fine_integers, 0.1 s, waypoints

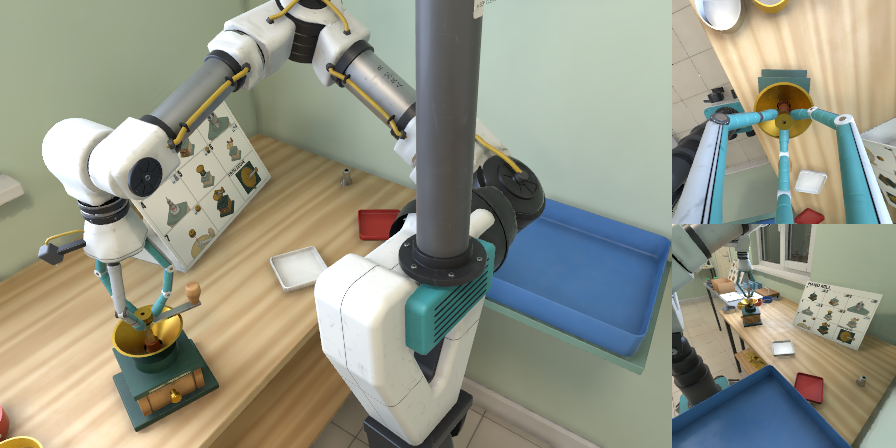R 420 174 182, 0 0 -100, 76 -65 0, 22, tips 0 -17 199, 14 9 198, -16 9 199. Base. Camera -174 364 788, 54 -58 -61, -73 -68 0
42016,17410,18159,28544,13097,10,2190,0,-1721,19871,1421,894,19842,-1560,906,19898,0,0,0

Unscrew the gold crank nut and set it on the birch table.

42030,17393,18209,24194,20049,11,686,0,-622,19571,221,194,19442,-18,-144,19292,21,-10,1
